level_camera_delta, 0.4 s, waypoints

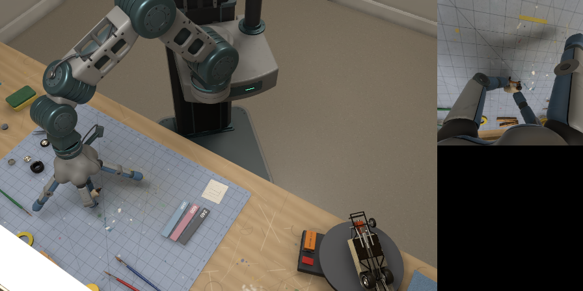R -320 907 487, 6 98 -17, 33 -18 -93, 25, tips 0 -21 158, 124 0 138, 0 22 158, -124 0 138. Camera 1758, 0 82 57, 100 0 0

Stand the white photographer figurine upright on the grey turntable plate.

R500500500500500500491t500504500i499500501m500495500r500500499
